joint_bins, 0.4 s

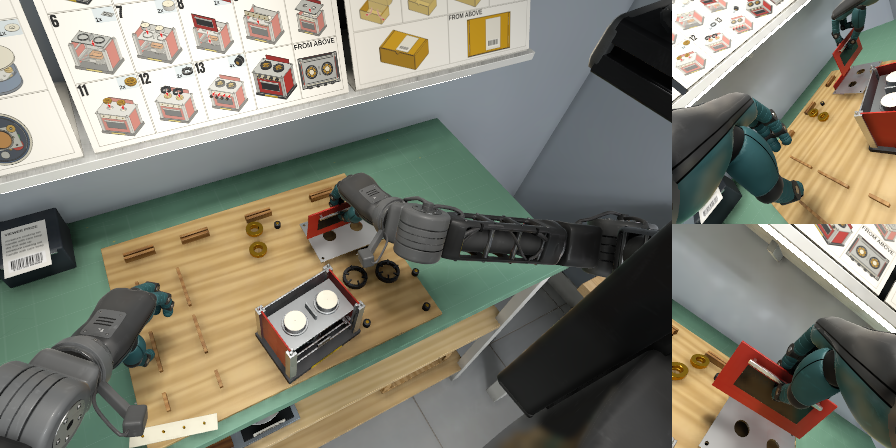R joints 25 39 -56 125 -13 -77 68, 514 -118 170, 42 -2 -91, 90 -3 42, 1, tips 15 39 125, 23 55 126, 6 54 125, -10 41 60. L joints -4 92 -18 133 66 -22 12, 435 252 210, 20 -16 -97, -74 62 -26, 46, tips 15 -16 125, 24 -77 125, 6 -77 125, -10 -40 66. Torso joints 540. Base. Camera 113 222 798, 48 -39 -79, -55 -83 9

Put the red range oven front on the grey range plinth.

126 105 106 160 106 86 118 0 128 128 128 128 128 128 128 128 128 128 128 128 128 127 128 128 128 128 128 123 128 128 128 128 128 128 128 128 128 128 128 128 128 128 128 128
